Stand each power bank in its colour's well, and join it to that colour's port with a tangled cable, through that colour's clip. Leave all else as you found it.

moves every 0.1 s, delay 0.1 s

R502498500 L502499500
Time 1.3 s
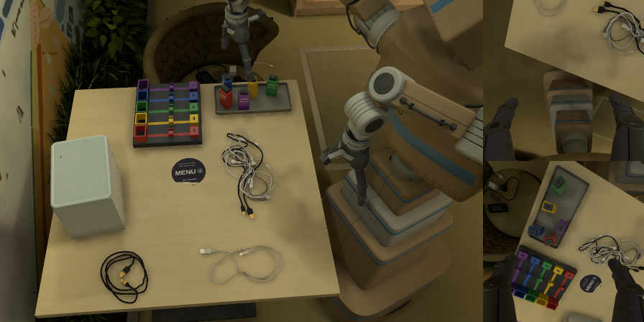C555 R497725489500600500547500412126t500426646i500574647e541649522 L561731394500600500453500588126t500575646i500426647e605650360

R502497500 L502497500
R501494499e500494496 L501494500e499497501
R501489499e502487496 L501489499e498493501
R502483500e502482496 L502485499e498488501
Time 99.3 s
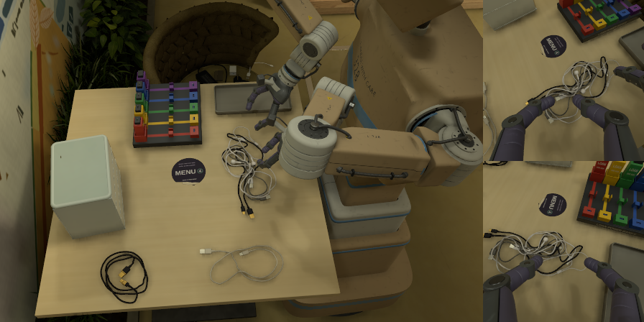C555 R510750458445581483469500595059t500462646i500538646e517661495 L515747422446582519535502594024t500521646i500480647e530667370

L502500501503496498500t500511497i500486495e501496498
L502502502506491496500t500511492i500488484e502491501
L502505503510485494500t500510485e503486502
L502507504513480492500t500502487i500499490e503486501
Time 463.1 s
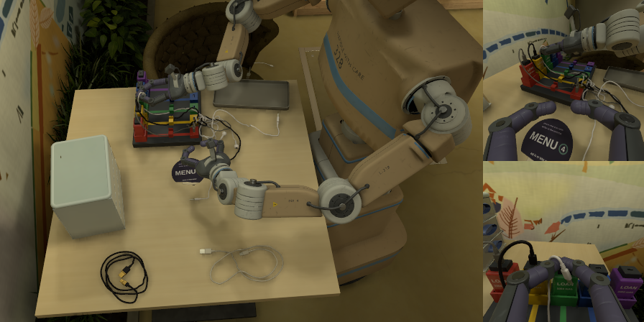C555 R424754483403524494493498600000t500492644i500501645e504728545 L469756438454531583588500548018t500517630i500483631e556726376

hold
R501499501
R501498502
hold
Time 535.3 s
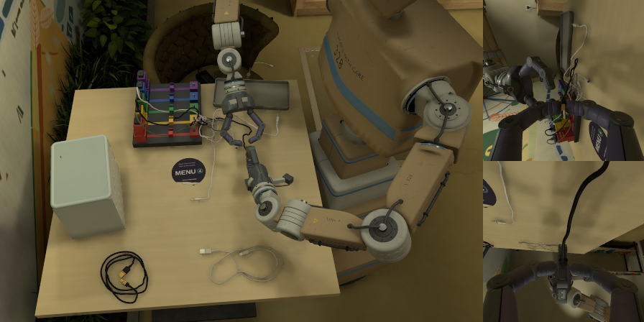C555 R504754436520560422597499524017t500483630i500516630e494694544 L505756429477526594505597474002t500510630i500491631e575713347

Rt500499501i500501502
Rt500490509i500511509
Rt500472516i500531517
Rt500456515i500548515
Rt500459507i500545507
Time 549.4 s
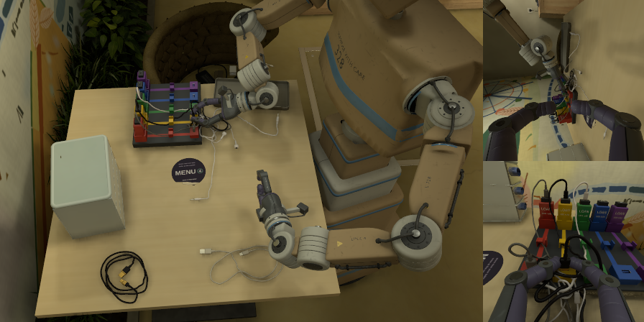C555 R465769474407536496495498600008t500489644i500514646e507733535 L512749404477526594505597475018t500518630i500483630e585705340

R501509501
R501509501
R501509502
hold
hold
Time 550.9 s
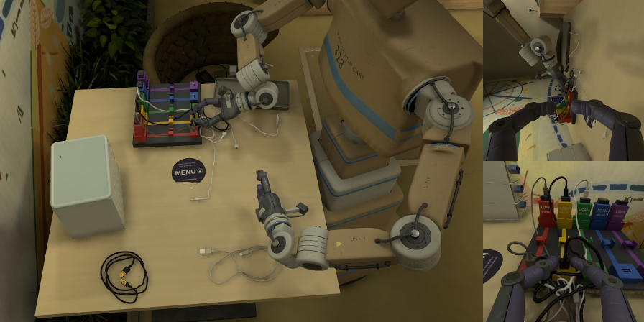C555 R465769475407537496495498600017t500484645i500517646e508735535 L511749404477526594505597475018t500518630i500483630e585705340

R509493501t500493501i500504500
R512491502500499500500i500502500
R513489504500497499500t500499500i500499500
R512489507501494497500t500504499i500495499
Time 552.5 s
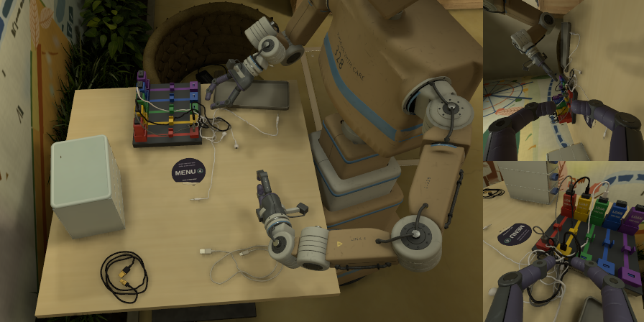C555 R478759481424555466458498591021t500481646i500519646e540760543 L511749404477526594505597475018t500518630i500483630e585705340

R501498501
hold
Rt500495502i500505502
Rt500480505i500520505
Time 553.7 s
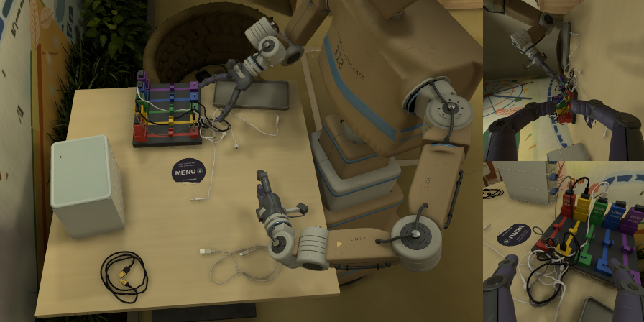C555 R478759481424555466458498591126t500426646i500574647e540760542 L511749404477526594505597475018t500518630i500483630e585705340

Rt500509501i500480501
Rt500524506i500465503
Rt500534506i500452499
Rt500531503
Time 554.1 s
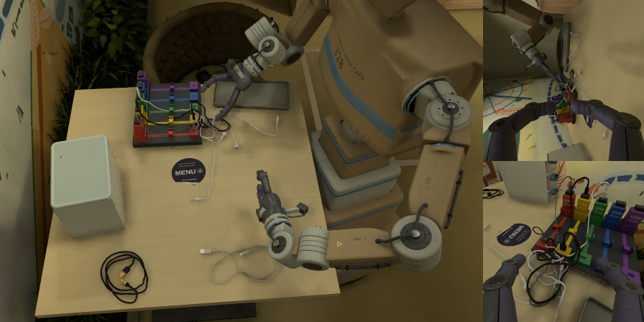C555 R478759481424555466458498591091t500442650i500549649e540760542 L511749404477526594505597475018t500518630i500483630e585705340

Rt500521500
Rt500514497
Rt500514495
Rt500511495
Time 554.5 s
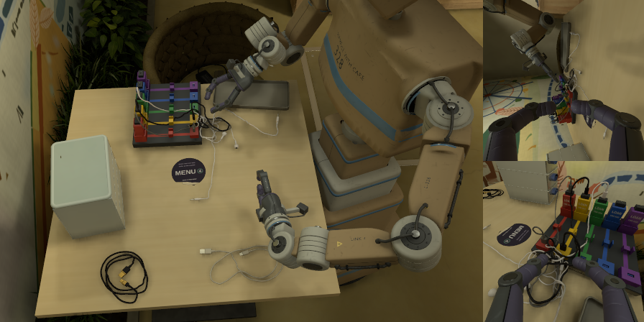C555 R478759481424555466458498591033t500471650i500520647e540760542 L511749404477526594505597475018t500518630i500483630e585705340

hold
hold
hold
R501496497499498500500
R503491488497496501500
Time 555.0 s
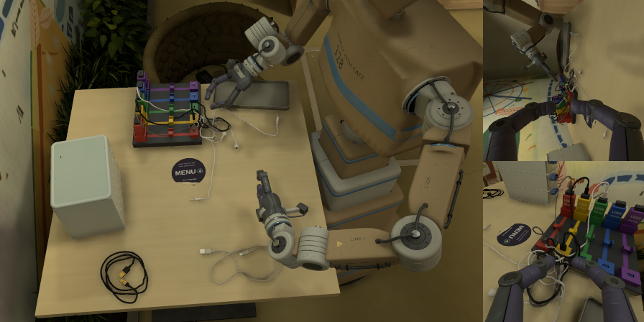C555 R478759481424555466458498591023t500480646i500520647e540760542 L511749404477526594505597475018t500518630i500483630e585705340

R506484477493494501500e484493495
R509478467491490500500e479490494
R514472458489486500500e474487492
R522467452488483500500e468483490
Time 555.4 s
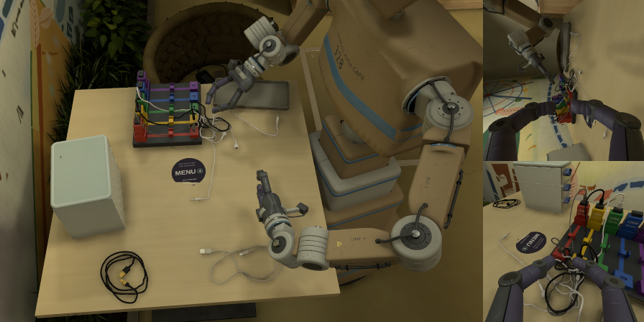C555 R480753471427551454450505586023t500480646i500520647e535758540 L511749404477526594505597475018t500518630i500483630e585705340

R530466450488480499500e465478489
R539465449489477497500e461472489
R547469454492475496500e461466489
R553476461496474495500e462462489
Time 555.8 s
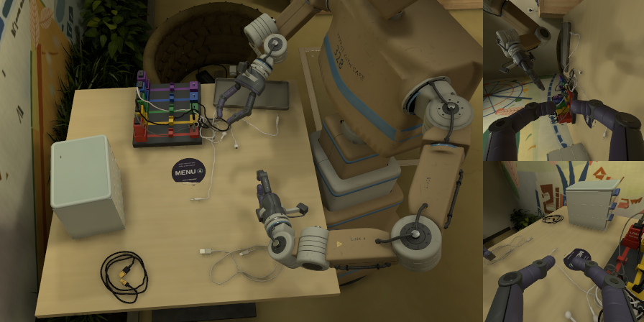C555 R492740448444541428428519567023t500480646i500520647e521748535 L511749404477526594505597475018t500518630i500483630e585705340

R558485470501473493500e463456489
R560494480506473493500e467452489
R564501487511472495500e471448485
R563509496515472497500e478446482
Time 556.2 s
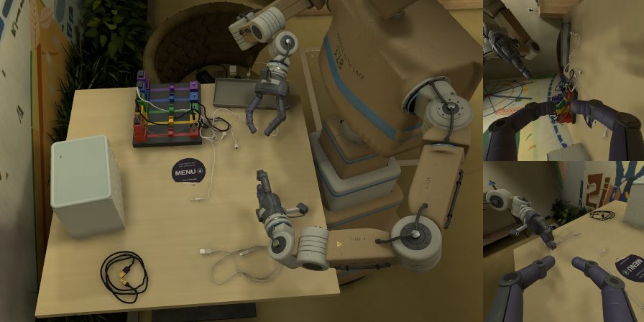C555 R517734433478545413410526536023t500480646i500520647e505729529 L511749404477526594505597475018t500518630i500483630e585705340

R557518508520473499500e483443482
R544525521524477501500e488442483
R528528531527482502500e493441486
R513528538528487503500e499443489
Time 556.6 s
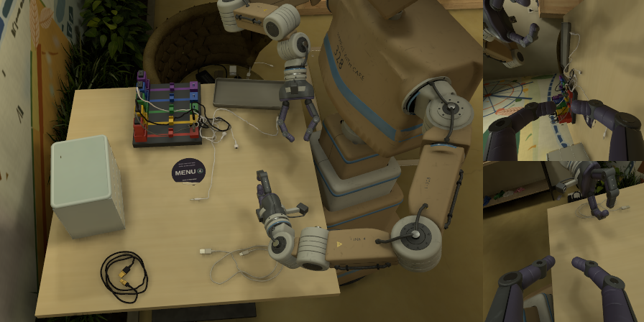C555 R541742435510568427403522508023t500480646i500520647e497705521 L511749404477526594505597475018t500518630i500483630e585705340

R500525542528492505500e503444491 Le497501501
R490521545528497506500e507447492
R483515544526501506500e510452494
R480509541523503506500e512458496
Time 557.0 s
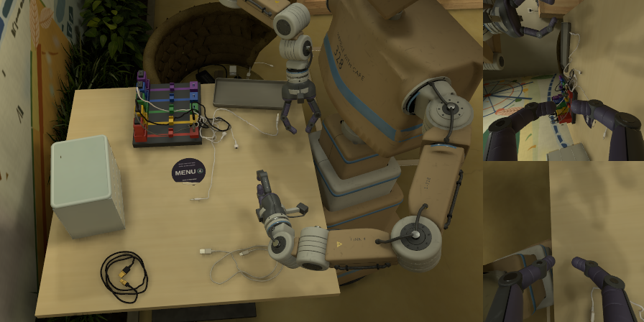C555 R542754452512592462401514503023t500480646i500520647e498681516 L511749404477526594505597475018t500518630i500483630e585705340

R479504538520504506500e512463498
R482500532517505505500e512471497
R485498526513505504500e511476498
R489497519509504503500e508485499
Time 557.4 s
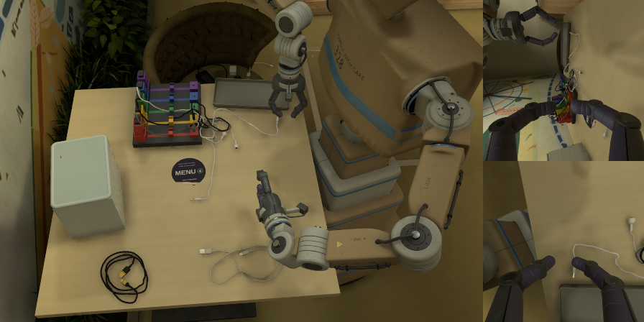C555 R534757469503599490401504512023t500480646i500520647e503665515 L511749404477526594505597475018t500518630i500483630e585705340

R492497512506503502500e505492499
R497498506
hold
R501499501
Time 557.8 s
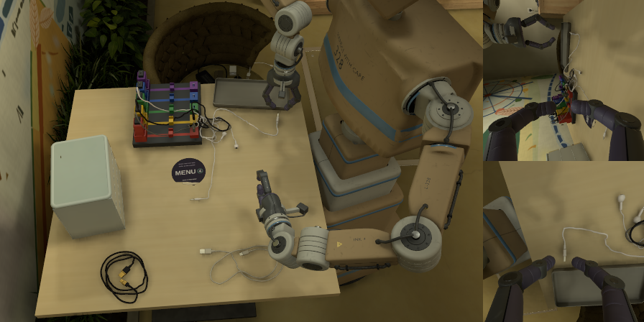C555 R530757475500600500401500517023t500480646i500520647e505660515 L511749404477526594505597475018t500518630i500483630e586705340

hold
Rt500494500i500507500
R501504501t500489494i500512484
R501512501t500490488
R500520501t500493485i500507487
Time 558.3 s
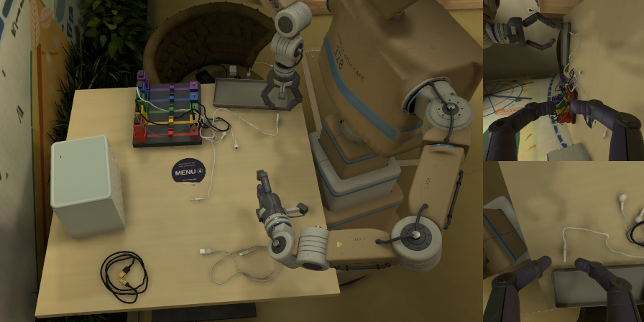C555 R530758475500600500401500517036t500473643i500525639e505660515 L511749404477526594505597475018t500518630i500483630e586705339

R500527502500500501500t500499490i500497496
R500527502t500502495i500487499
R501521501
R501512501t500504499i500489499
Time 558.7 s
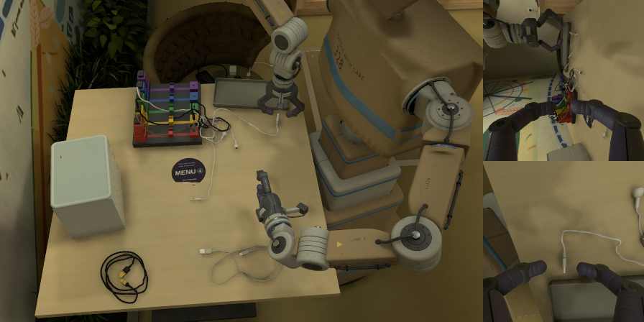C555 R530770475500600500401500517035t500471631i500522631e503669511 L511749404477526594505597475018t500518630i500483630e586705339

Rt500505500
Rt500507500i500497500
Rt500507500i500499500
Rt500508496i500488493
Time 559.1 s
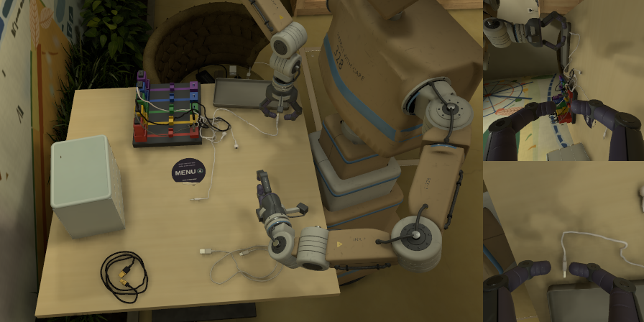C555 R530772475500600500401500517021t500477630i500514630e503672510 L511749404477526594505597475018t500518630i500483630e586705339

Rt500504500i500499500
Rt500503501
R501500501t500503502i500504504
R500504501t500504501
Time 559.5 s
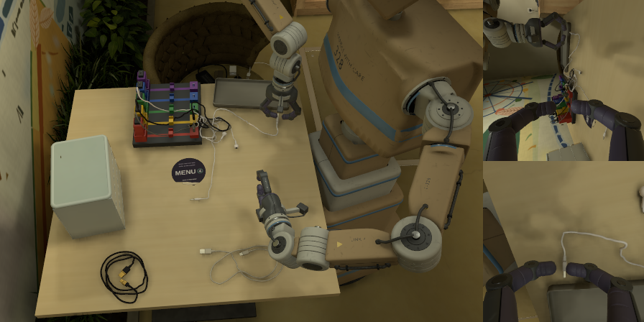C555 R530772475500600500401500517012t500483630i500512630e502671510 L511749404477526594505597475018t500518630i500483630e586705339

R500510502500499500500t500504498i500493497
R500515502t500508495i500487492
R499516502500499500500t500501500i500501500
R500514501
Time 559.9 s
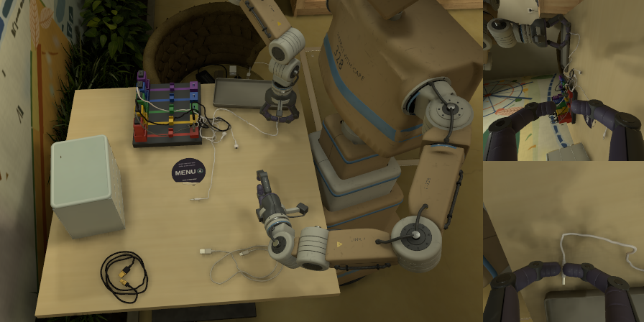C555 R530776475500600500401500516002t500488628i500507628e502675509 L511749404477526594505597475018t500518630i500483630e586705339

R500511501500499500500
R501508501
R501505501
hold
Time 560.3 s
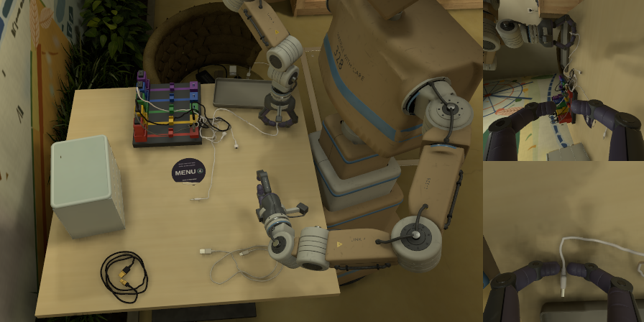C555 R529782475500600501401500515008t500487630i500512630e501680508 L511749404477526594505597475018t500518630i500483630e586705339

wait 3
R500500501
hold
R501501502
hold
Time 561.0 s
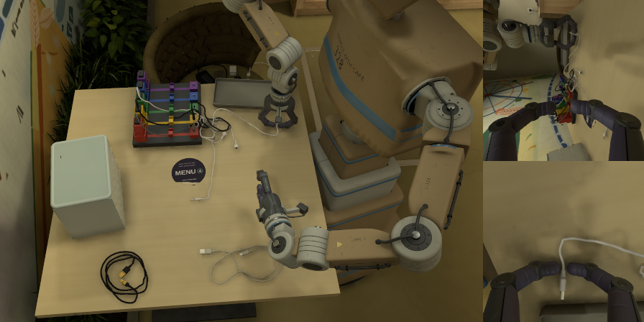C555 R529783475500600501401500515008t500487630i500512630e501681507 L511749404477526594505597475018t500518630i500483630e586705339

R501499501
Rt500499501i500501501
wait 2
Rt500499501
hold
Rt500504501i500496501
Ri500495500
Rt500505500
Rt500504500i500495500
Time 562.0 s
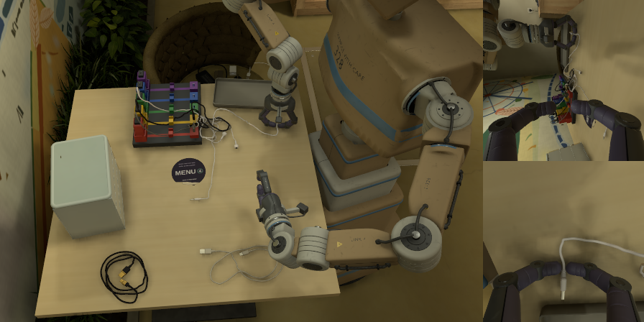C555 R529782475500600500401500515003t500490630i500510631e501680507 L511749404477526594505597475018t500518630i500483630e586705339

Rt500507495i500488493
R500500502t500515488i500476481
Rt500520483i500470473
Rt500515489i500477482
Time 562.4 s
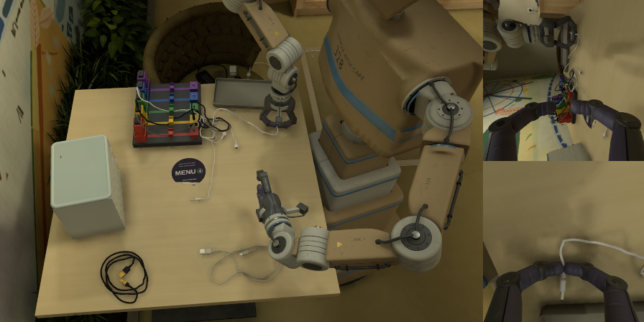C555 R529783475500600501401500515000t500493630i500507630e501681508 L511749404477526594505597475018t500518630i500483630e586705340

Rt500511493i500482488
Rt500508496i500486492
hold
Ri500485491
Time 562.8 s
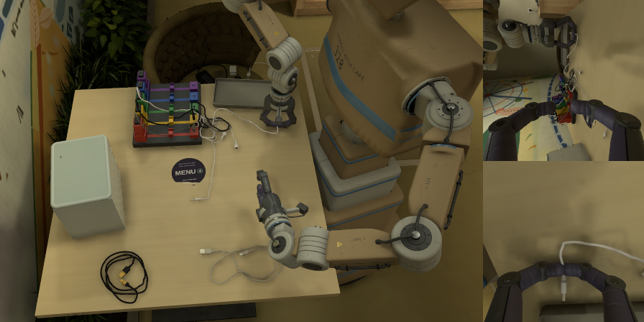C555 R529783475500600501401500515000t500494628i500505629e501681508 L511749404477526594505597475018t500518630i500483630e586705339

Rt500509494i500485490
Lt500502500i500498500
Rt500510494
R501498501
R501496501
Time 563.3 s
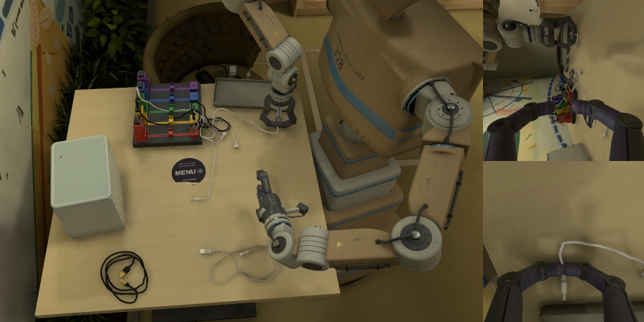C555 R529783475500600501401500515000t500494629i500505629e501681508 L511749404477526594505597475021t500519630i500482630e586705339

R501493501
R500486501
R500479501499501500500
R500475500499506500500
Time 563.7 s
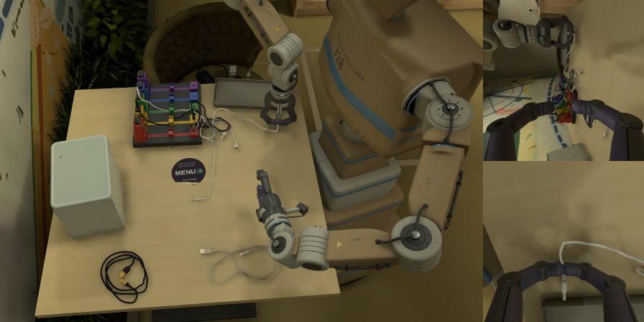C555 R529778475500600500401500515000t500494629i500505629e501678508 L511749404477526594505597475022t500520630i500481630e586705339

R498476499499512500500
R496481497499520499500
R495489495499527499500
R494493494499532499500
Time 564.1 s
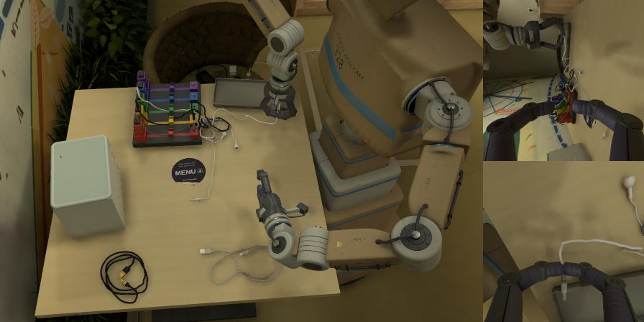C555 R528770474500600498407501538000t500494629i500505629e502672512 L511749404477526594505597475022t500520630i500481630e586705339

R495495493498534499500t500511493i500483489
R495496493498533499500t500513491i500480485 L502499504499501504500
R494495494498534498500t500515489i500477482 L503499508497502509500
R494495494498534498500t500517487i500474479e498502504 L504500514495504516500
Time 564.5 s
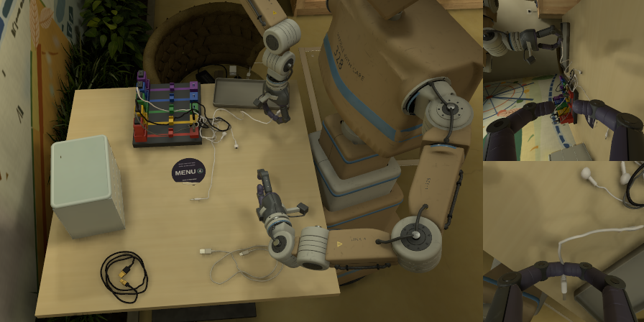C555 R525768470501600496437504578000t500495629i500505629e501672514 L512749404477526594501596474022t500520630i500481630e586705339

R494496494498534498500t500519485i500472475e499500503 L505501519494506522500
R494496494499534498500t500520482i500469471 L505501521493508526500
R494496494499533497500 L506501522492508529500
R495495494498533497500t500520483i500469472 L506501523492508530500
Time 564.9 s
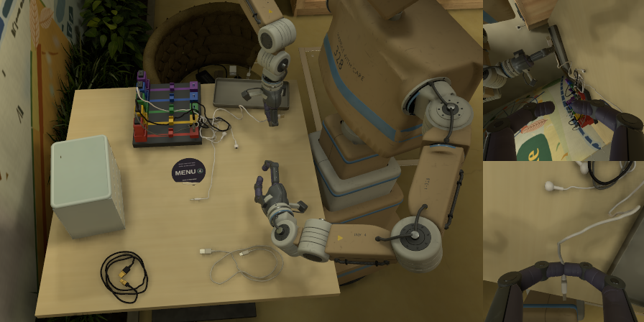C555 R522766467501600493485507599000t500495628i500505629e500673515 L514750412477526594465588467022t500520630i500481630e586705339

R494495494498533497500 L506502524492508529500
R494495494499533497500 L507502524491508529500
R494496494499534496500 L507501524491508530500
R495496494499534496500 L506501524492508530500
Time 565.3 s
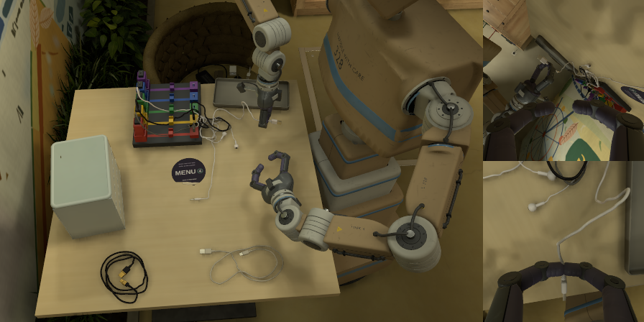C555 R519765464502599490536509593000t500495628i500505629e499675517 L517752422477526594426558466022t500520630i500481630e585706340

R494495494499533496500 L506502524492508529500e490499504
R494495493499534496500 L505503524492508529500
R494496493499534495500 L502503525492507528500
R495496494499532495500 L499504527493506523500
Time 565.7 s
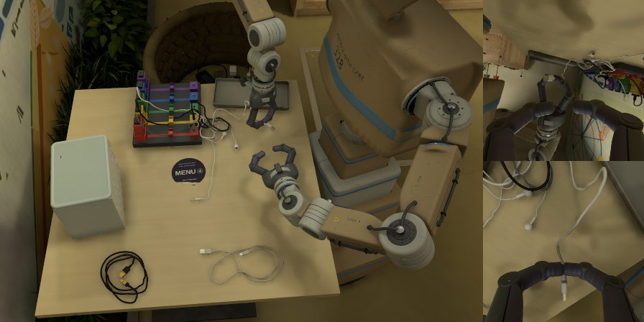C555 R516763461503599487573506568000t500495628i500505629e498677518 L519753431477526594407522471022t500520630i500481630e582706341

R495495495499529496500 L496505528495504517500
R496496496499523497500 L495505525497502510500
R498498498500515497500t500518485i500472476e500499500 L496504519499501504500
R499498500500508498500t500515489i500476482 L498502511
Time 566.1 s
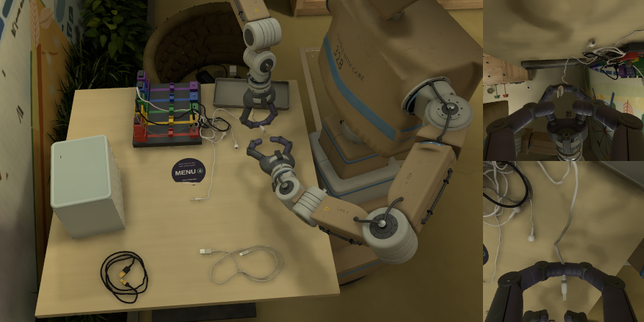C555 R514762458504599485596501528000t500495628i500505629e498679518 L517756444476526594403493477022t500520630i500481630e575709346

Rt500512492i500480486
R501499501t500509494i500484490
hold
hold
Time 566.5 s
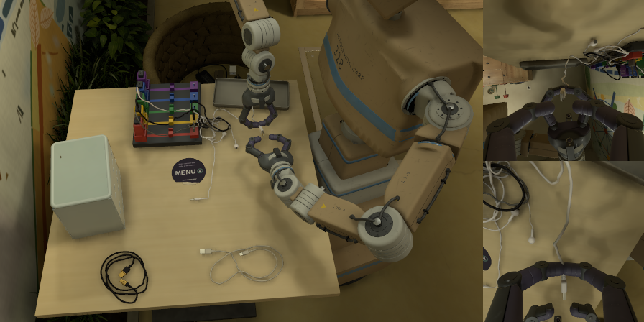C555 R513762458504599485597500524000t500495629i500505629e498678518 L517756445476526594403493477022t500520630i500481630e573710347

hold
R502498497498502499500t500510493i500483489 Lt500498500i500501500
R503497494497504498500t500511492i500483488 L501498501500500499500
R504496490496505498500 Lt500499500
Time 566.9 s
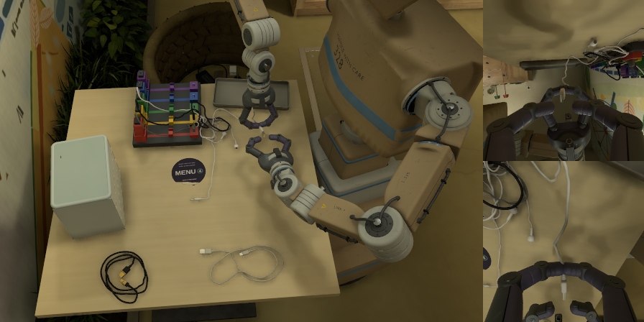C555 R514762457505598483598499522000t500494629i500505629e498678518 L517756445476526594403493477021t500519630i500481630e573710347

R505496488497504499500
R506495487498502499500 L500499501
R505495488
R503496490
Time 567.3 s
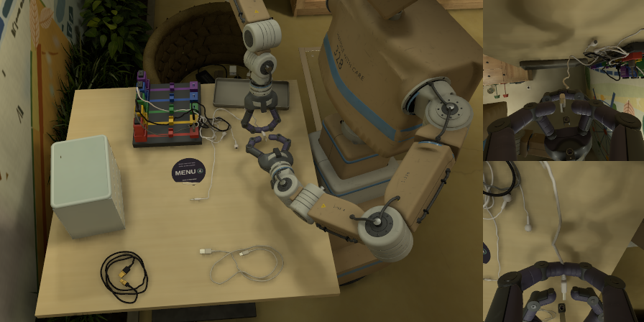C555 R516760451506598479598498517000t500494629i500505629e498679516 L517756445477526594403494477020t500518630i500482630e573710347

R502497495
R502498498
hold
hold
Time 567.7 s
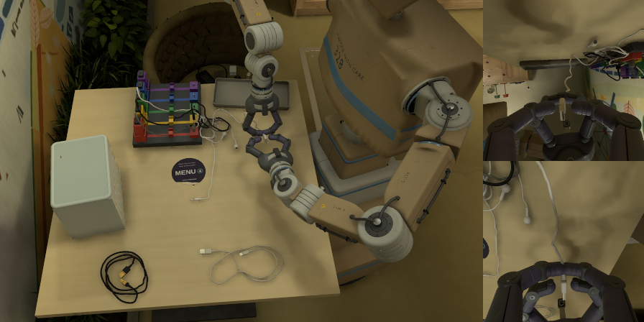C555 R516760448506598479598498517000t500494629i500505629e499679513 L517756445477526594403494477020t500518630i500482630e573710347

hold
Lt500496500i500505500
hold
Lt500496500i500505500
Lt500497500i500505500
Lt500497500i500505500
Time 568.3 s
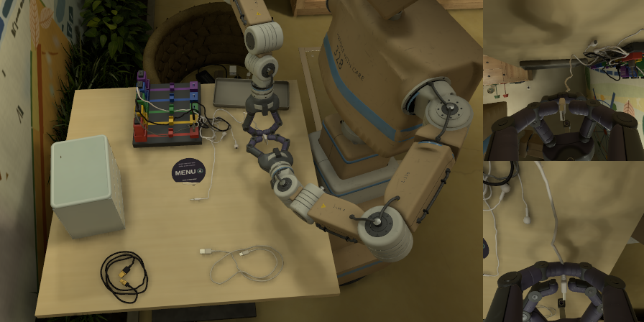C555 R516760448506598479598498517000t500494629i500505629e499679513 L517756445477526594403494477011t500514630i500486630e573710347

Lt500497500i500505500
Lt500496500i500499500
Lt500497498i500506497
Lt500489492i500520486
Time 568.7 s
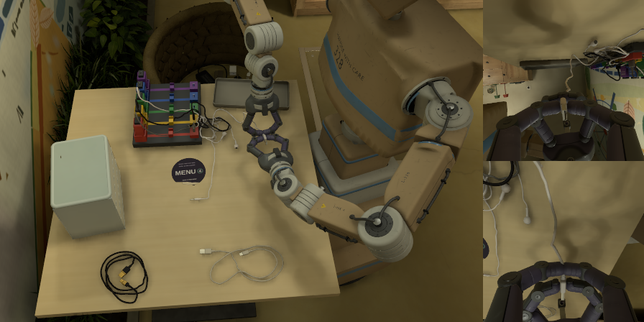C555 R516760449506598479598498517000t500494629i500505629e499679513 L517756445477526594403494477005t500511630i500489631e573710347

Lt500482485i500531474
Lt500480483i500532470
Rt500513490i500479484 Lt500479483i500533469
Ri500479485
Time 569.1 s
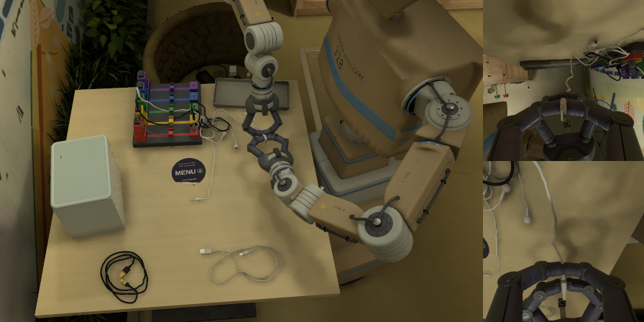C555 R516760448506598479598498517000t500494629i500505629e499679513 L517756445477526594403494477002t500509629i500490630e573710347

Rt500511492i500483488
hold
Rt500513490i500479484
Rt500516488i500476481
Rt500518486i500473477
Rt500520483i500471473
Rt500517486i500473477
Rt500507493i500486489
Rt500494500i500504499
Rt500489501i500511501
Rt500489502i500514502
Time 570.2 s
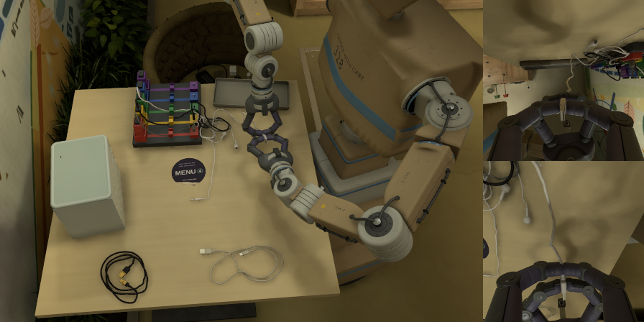C555 R516760448506598479598498517000t500493628i500504628e499679513 L517756445477526594403494477002t500509629i500490631e573710347

R500498502t500490502
Rt500492502i500504501
Rt500493502
R498497502i500499500
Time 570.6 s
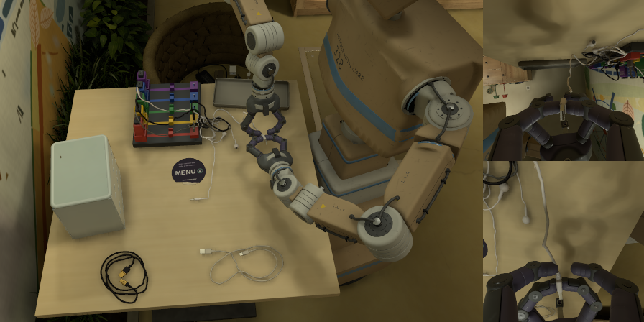C555 R517760448506598479598498518016t500485629i500517630e499679513 L516756445476526594403494477002t500510630i500491631e573710347

R498492503t500494503
R497488504
R497486504
R496488503
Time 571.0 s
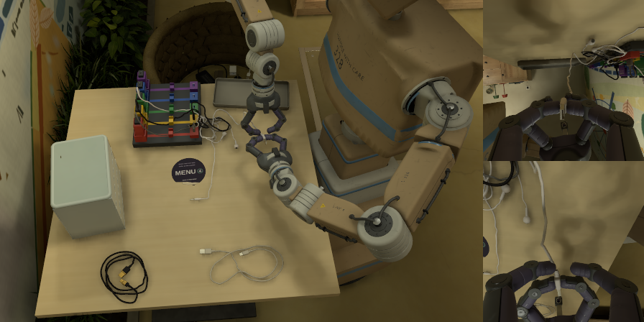C555 R517758449506598479598497518018t500482631i500516630e499677514 L516756445476525594403493477002t500510630i500491631e573710347

R498493502t500499500
Rt500504499
Rt500505499
hold
